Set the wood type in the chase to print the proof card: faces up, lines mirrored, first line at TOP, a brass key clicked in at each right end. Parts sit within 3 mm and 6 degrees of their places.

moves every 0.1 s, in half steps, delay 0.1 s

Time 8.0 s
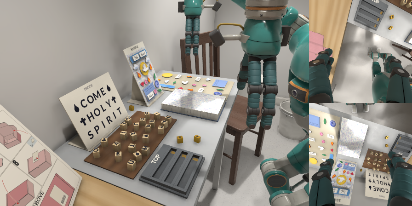C528 R529545434500600501485501401126t500425646i512574647m488574647e574501491 L544550343500600499515501599126t500575645i512426647m488426647e589516289

hold
B501500495
B504501482
B508501465
B512502451
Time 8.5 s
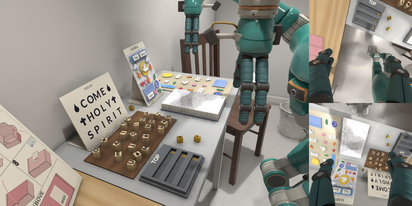C528 R529544441500600501479501402126t500425646i512574647m488574647e577501495 L539550349499600499521501598126t500575645i512426647m488426647e580516293

B514502441
B515502436
B514502437
B513502443
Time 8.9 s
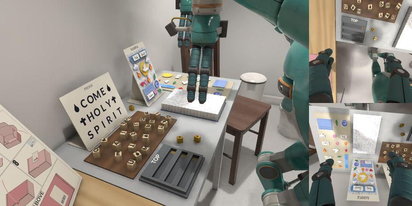C528 R530545464500600500461500408126t500425646i512574647m488574647e587501509 L522550372500600499539501592126t500575645i512426647m488426647e553516309

B511502453
B507501468
B503500486
hold
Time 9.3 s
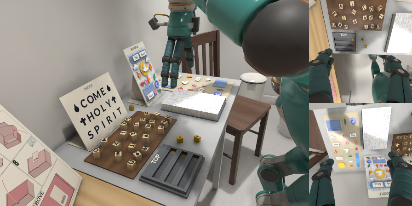C528 R532545477500600500452500412126t500425646i512574647m488574647e595501515 L515550386500600499548501588126t500575645i512426647m488426647e540516321

hold
hold
hold
hold
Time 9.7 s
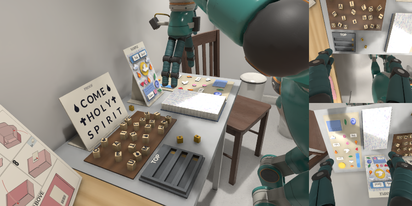C528 R533545477500600500452501412126t500425646i512574647m488574647e594501515 L516550386499600499548501588126t500575645i512426647m488426647e540516320

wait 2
E505497
E523485
E546470
E558462
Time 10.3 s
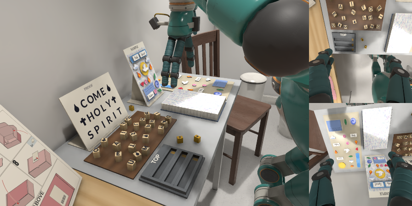C528 R533545477500600500452501412126t500425646i512574647m488574647e594501515 L516550386499600500548501588126t500575645i512426647m488426647e540516320

E549468
hold
hold
hold
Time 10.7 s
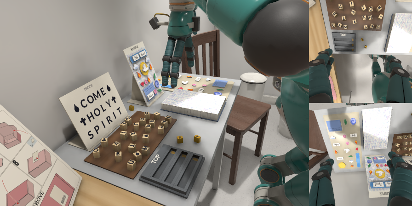C528 R533545477500600500452501412126t500425646i512574647m488574647e594501515 L516550386499600500548501588126t500575645i512426647m488426647e540516320

hold
hold
hold
R504500502 L498502500
R523500509 L482508500502500504500
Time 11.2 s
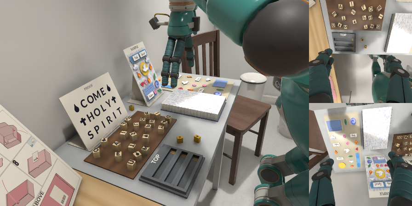C528 R533545477500600500452501412126t500425646i512574647m488574647e595501515 L516550386499600500548501588126t500575645i512426647m488426647e540516320

R546500517 L464516498505500509500
R573500528 L444524498508500515500
R595500534 L426532498510500519500
R603498537e582494561 L418534497512498519500
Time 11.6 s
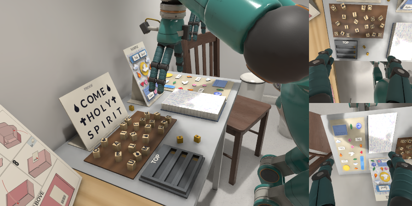C528 R548545482500600500452500412126t500425646i512574647m488574647e606501527 L504555386489599505548501588126t500575645i512426647m488426647e540519319

R605500537e587496556 L418534495512498521500
R605500537e587504552 L418534495512500523500
R599500537e584510545 L422534498512500521500
R577500529500500498500 L438526497508500517500
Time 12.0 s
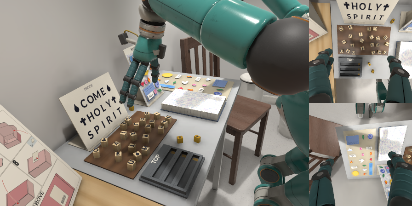C528 R571545490500600500452500412126t500425646i512574647m488574647e626501539 L485563385475596514547500588126t500575645i512426647m488426647e541521317

R552500518 L460516498505500511500
R525500509 L480508498503500506500
L494504499
R500500500
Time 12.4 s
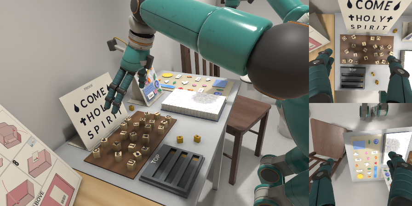C528 R578545493500600500452500412126t500425646i512574647m488574647e632502541 L480565385470594516548500588126t500575645i512426647m488426647e541522316

hold
R502500500 L500502500t500496500i500504500m500504500
R508500503 L500512504498500496500t500488500i500512500m500512500
R517500506 L501528510495502489500t500488500i500512500m500512500
R529500511 L500546516492504485500t500490500i500511500m500511500
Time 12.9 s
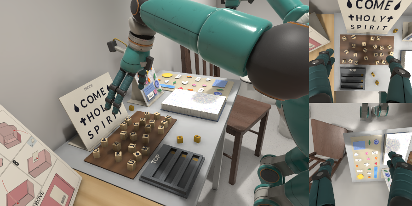C528 R579545493500600500452500412126t500425646i512574647m488574647e633503542 L480567385472595515548500588116t500567646i512434647m488434647e539522318

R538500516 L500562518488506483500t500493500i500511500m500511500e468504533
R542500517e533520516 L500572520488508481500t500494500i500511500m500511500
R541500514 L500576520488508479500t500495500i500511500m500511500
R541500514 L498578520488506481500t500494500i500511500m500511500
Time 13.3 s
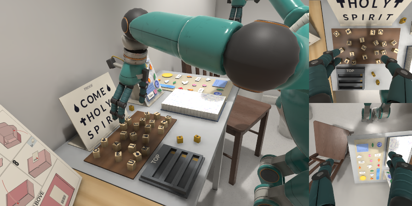C528 R587545496500600500452500412126t500425646i512574647m488574647e641507545 L480581389486599508552501585093t500558646i512447647m488447647e532523326

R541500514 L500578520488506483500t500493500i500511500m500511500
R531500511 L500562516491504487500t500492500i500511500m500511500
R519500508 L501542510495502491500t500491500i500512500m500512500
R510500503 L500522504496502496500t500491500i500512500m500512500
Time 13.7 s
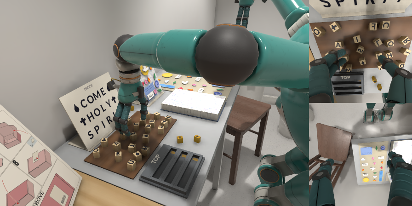C528 R595545499500600500452500412126t500425646i512574647m488574647e648509547 L480596393499600500555501583072t500550646i512460647m488460647e525525335

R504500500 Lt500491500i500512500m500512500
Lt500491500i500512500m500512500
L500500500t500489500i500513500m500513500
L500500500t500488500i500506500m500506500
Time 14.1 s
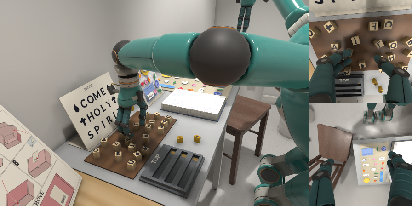C528 R596545499500600500452500412126t500425646i512574647m488574647e648509547 L480597393500600499556501583048t500539646i512474647m488474647e525526336

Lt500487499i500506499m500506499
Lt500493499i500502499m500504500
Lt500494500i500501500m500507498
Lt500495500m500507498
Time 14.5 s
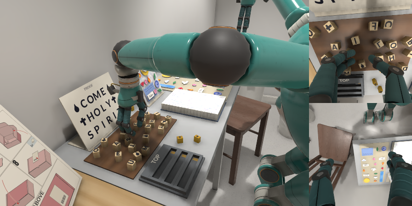C528 R596545499500600500452500412126t500425646i512574647m488574647e648509547 L480597393500600499556501583028t500526645i512481646m488481647e525526335

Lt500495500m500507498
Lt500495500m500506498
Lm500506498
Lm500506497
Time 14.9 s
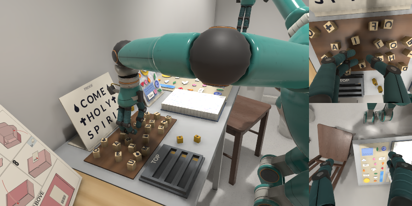C528 R596545499500600500452500412126t500425646i512574647m488574647e648509547 L480597393500600499556501583019t500521646i512480647m488489644e525526335

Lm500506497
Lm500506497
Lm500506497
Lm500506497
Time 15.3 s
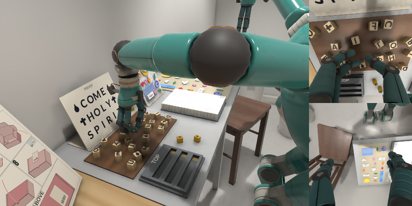C528 R596545499500600500452500412126t500425646i512574647m488574647e648509547 L480597393500600499556501583014t500519646i512480647m488496641e525526335

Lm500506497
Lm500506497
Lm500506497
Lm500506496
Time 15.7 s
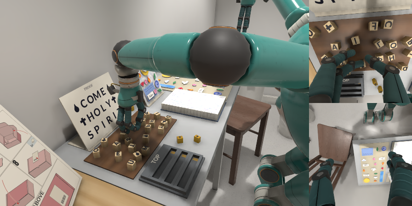C528 R596545499500600500452500412126t500425646i512574647m488574647e648509547 L480597393500600499556501583010t500519646i512480647m488503637e525526335

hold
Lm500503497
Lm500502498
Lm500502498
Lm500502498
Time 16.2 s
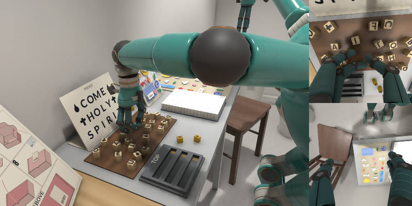C528 R596545499500600500452500412126t500425646i512574647m488574647e648509547 L480597393500600499556501583007t500519646i512480647m488510632e525526335

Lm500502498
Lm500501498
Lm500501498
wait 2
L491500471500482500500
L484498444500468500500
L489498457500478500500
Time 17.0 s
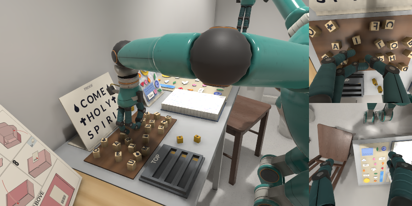C528 R596545499500600500452500412126t500425646i512574647m488574647e648509547 L479597389500600499548501588007t500519646i512480647m488511630e527526332

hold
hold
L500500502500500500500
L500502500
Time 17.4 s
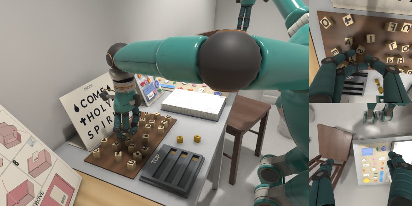C528 R596545499500600500452500412126t500425646i512574647m488574647e648509547 L478597385500600499543501590007t500519646i512480647m488511630e527526331

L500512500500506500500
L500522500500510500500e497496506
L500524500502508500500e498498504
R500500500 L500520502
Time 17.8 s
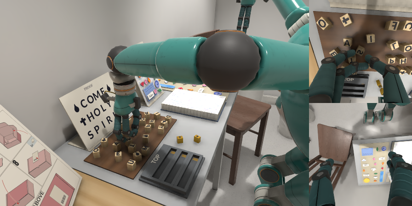C528 R596545499500600500452500412126t500425646i512574647m488574647e648509547 L478600385500600499547501588007t500519646i512480647m488511630e527526332

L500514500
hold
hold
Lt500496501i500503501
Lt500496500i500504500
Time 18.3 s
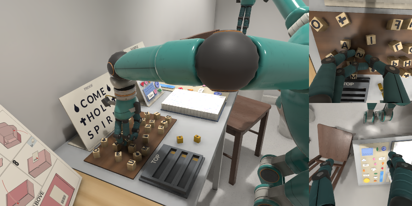C528 R596545499501600500452500412126t500425646i512574647m488574647e648509547 L478603385500600500548500588006t500519646i512480647m488511630e527526332

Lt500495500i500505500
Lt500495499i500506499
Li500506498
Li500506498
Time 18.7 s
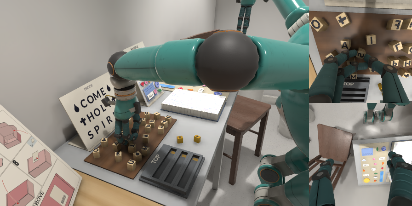C528 R596545499500600500452500412126t500425646i512574647m488574647e648509547 L478603385500600500548500588001t500516646i512485647m488510630e527526332

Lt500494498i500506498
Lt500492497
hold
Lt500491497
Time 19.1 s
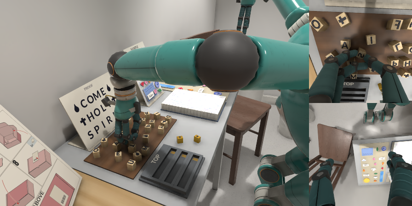C528 R596545499500600500452500412126t500425646i512574647m488574647e648509547 L478603385500600500548500588000t500515646i512486647m488510630e527526332

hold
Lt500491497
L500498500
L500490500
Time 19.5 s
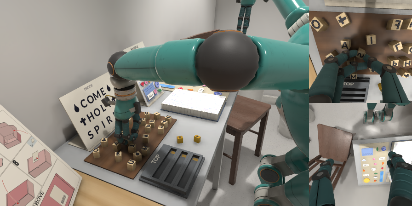C528 R596545499500600500452500412126t500425646i512574647m488574647e648509547 L478603385500600500548500588000t500514646i512485647m488509631e527526332

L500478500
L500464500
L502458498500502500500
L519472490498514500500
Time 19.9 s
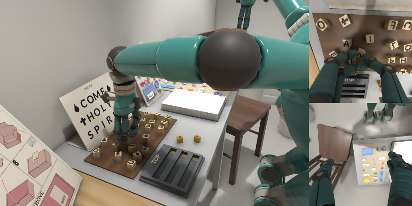C528 R596545499500600500452500412126t500425646i512574647m488574647e648509547 L478597385500600500548500588000t500514646i512485647m488509631e528525331

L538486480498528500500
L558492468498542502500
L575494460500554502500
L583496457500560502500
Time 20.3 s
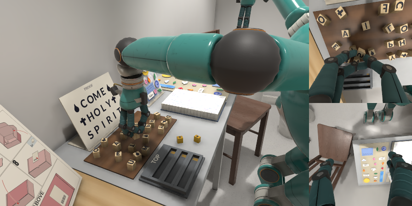C528 R596545499501600500452500412126t500425646i512574647m488574647e648509547 L488593380499600499568502573000t500514646i512485647m488509631e536525320

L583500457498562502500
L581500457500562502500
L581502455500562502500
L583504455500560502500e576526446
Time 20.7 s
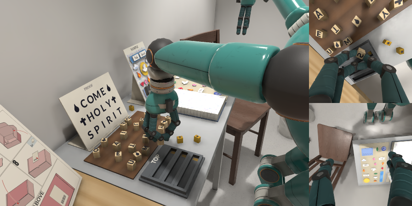C528 R596545499501600500452500412126t500425646i512574647m488574647e648509547 L505593372496600500592503539000t500514646i512485647m488509631e547527310

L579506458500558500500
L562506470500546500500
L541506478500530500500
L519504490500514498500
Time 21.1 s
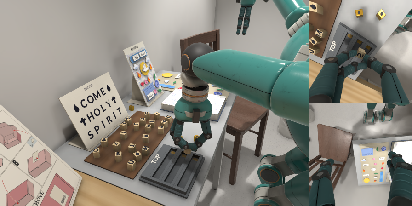C528 R596545499500600500452500412126t500425646i512574647m488574647e648509547 L522594363494600502600506495000t500513646i512485647m488509631e565533298

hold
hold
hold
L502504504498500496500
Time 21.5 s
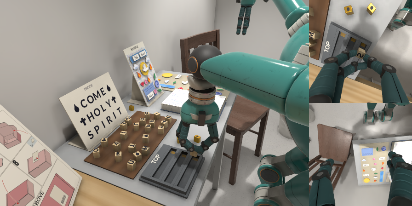C528 R596545499501600500452500412126t500425646i512574647m488574647e648509547 L524595362495600503600505492000t500513646i512485647m488509631e566533298

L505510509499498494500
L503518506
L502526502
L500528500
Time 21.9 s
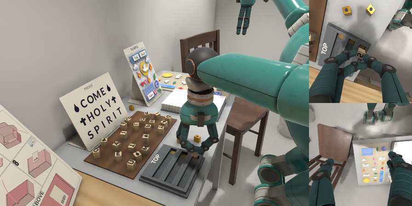C528 R596545499500600500452500412126t500425646i512574647m488574647e648509547 L524597363498600502600502493000t500513646i512485647m488509631e564532299

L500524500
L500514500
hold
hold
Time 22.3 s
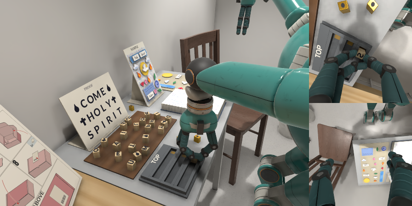C528 R596545499500600500452500412126t500425646i512574647m488574647e648509547 L525602363498600502600502492000t500513646i512485647m488509631e563532299

Lt500503499i500497500
Li500497499
Lt500503499
Lt500505500i500497500
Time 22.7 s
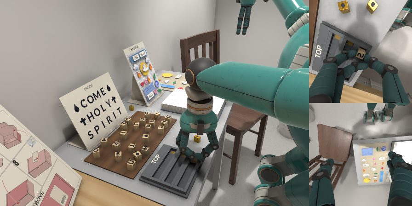C528 R596545499500600500452500412126t500425646i512574647m488574647e648509547 L525602363498600502600502492003t500517645i512482646m488510630e563532299

Lt500503500
hold
hold
Lt500499500
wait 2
L500480500
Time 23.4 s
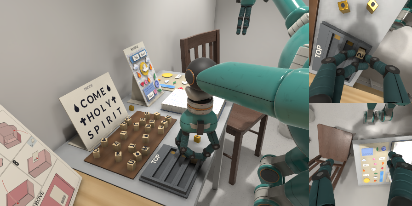C528 R596545499500600500452500412126t500425646i512574647m488574647e648509547 L525602363498600502600502492006t500519645i512480647m488511630e563532299

L498462504
L486470515
L470488531500502498500
L450496549500504498500
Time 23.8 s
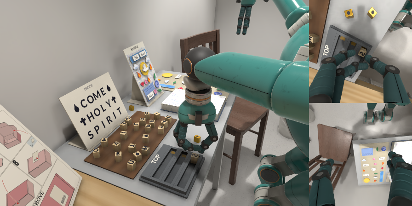C528 R596545499500600500452500412126t500425646i512574647m488574647e648509547 L522596366498600502600502492006t500519645i512480647m488511630e562531300

L437496562
L434498567498504500500
L434498569
L434498567500504500500e432484569
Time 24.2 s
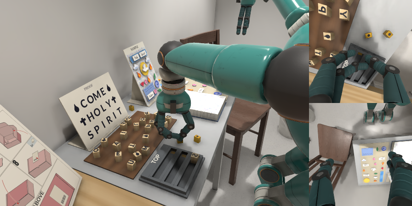C528 R596545499501600500452500412126t500425646i512574647m488574647e648509547 L507595381500600501599500489006t500519645i512480647m488511630e541526315

L434500567e440482572
L432500567500504502500
L432502567500504500500
L434504567500504500500
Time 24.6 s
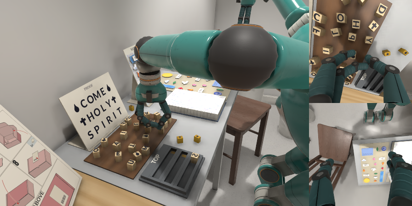C528 R596545499500600500452500412126t500425646i512574647m488574647e648509547 L492595396500600500599500486006t500519645i512480647m488511630e528524332

L434506567500504500500
L434506567
L437506564500504502500e469506581
L450506549e479504566
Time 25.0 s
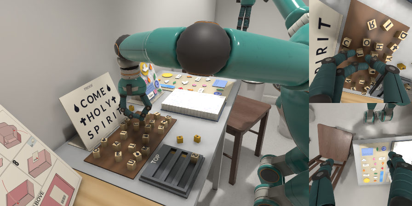C528 R596545499500600500452500412126t500425646i512574647m488574647e648509547 L479597408501600500599499484006t500519645i512480647m488511630e520525346

L468504533
L486504515500500500500
hold
hold
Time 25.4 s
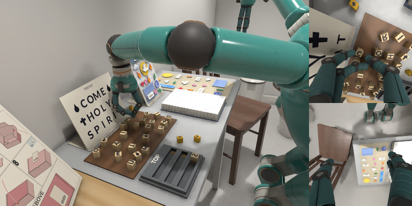C528 R596545499501600500452500412126t500425646i512574647m488574647e648509547 L473597414501600499599499483006t500519645i512480647m488511630e517526357

L500498500
L498500500
L496502496500500502500
L497506494
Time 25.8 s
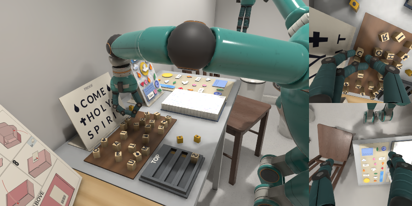C528 R596545499500600500452500412126t500425646i512574647m488574647e648509547 L472597414500600499599500483006t500519645i512480647m488511630e517526357

L496514496500500502500
L498520498
L500520500
L500518500
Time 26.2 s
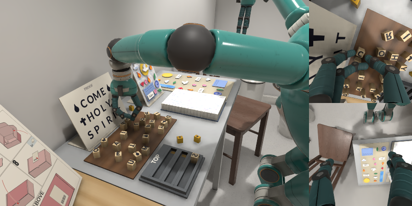C528 R596545499500600500452500412126t500425646i512574647m488574647e648509547 L472601413499600499599501483006t500519645i512480647m488511630e517528356

hold
hold
hold
Lt500496501i500504500
hold
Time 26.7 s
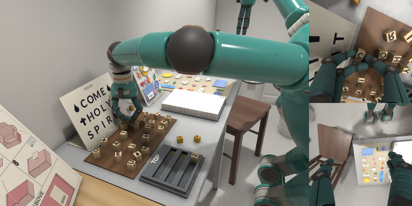C528 R596545499500600500452500412126t500425646i512574647m488574647e648509547 L472602413499600499599501483005t500518646i512481647m488511630e517528356

Lt500496500i500504500
Lt500496499i500505499
Lt500496499i500505499
Li500505499
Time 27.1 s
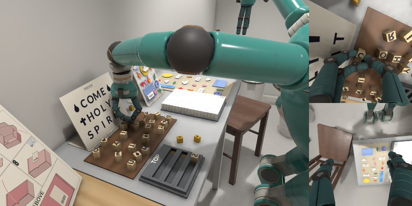C528 R596545499500600500452500412126t500425646i512574647m488574647e648509547 L472602413499600499599501483001t500516646i512485647m488510630e517528356

Lt500494499i500505499
Lt500493498
Lt500492497
Lt500491496
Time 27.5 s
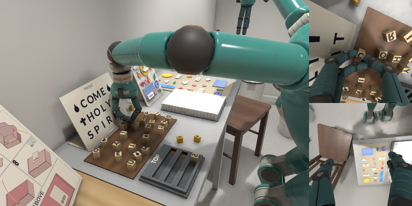C528 R596545499500600500452500412126t500425646i512574647m488574647e648509547 L472602413499600499599501483000t500515646i512485647m488509631e517528356

Lt500490496
hold
hold
L500490500
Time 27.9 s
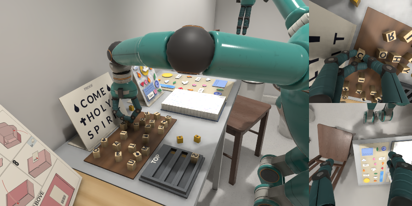C528 R596545499500600500452500412126t500425646i512574647m488574647e648509547 L472602413499600499599501483000t500513646i512484647m488509631e517528356

L500478500
L500464500
L502460498500498500500
L505472494500482500500
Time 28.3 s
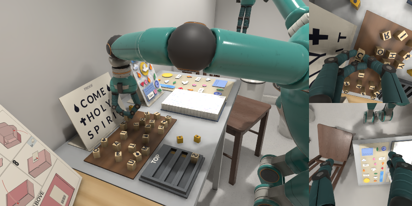C528 R596545499500600500452500412126t500425646i512574647m488574647e648509547 L472595413499600499599501484000t500513646i512484648m488509631e517526355

L509488489500464500500
L514496481500442500500e508488481
L517496474500424500500e511484475
L519498472500418500500e513486469
